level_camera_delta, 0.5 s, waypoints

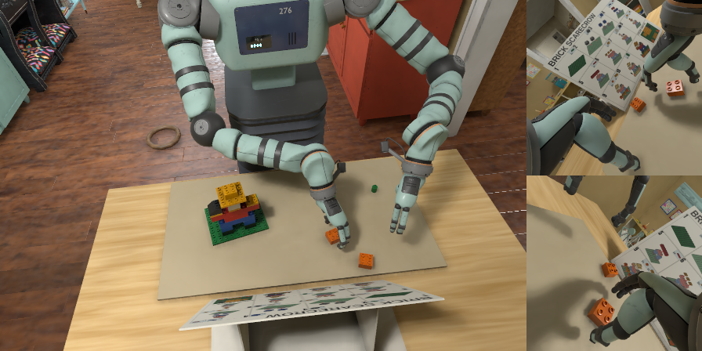R 128 772 479, 0 100 0, 38 0 -92, 64, tips 13 1 105, 18 77 105, 3 78 105. L 269 699 473, 0 100 0, 34 0 94, 70, tips 13 2 105, 18 -80 105, 3 -80 105. Base. Camera 1594, -6 75 66, 100 8 0

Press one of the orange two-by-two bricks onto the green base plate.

R499515500500500500460t500521500i500480500m500480500 L500500500t500500500i500501500m500500500 B500500500
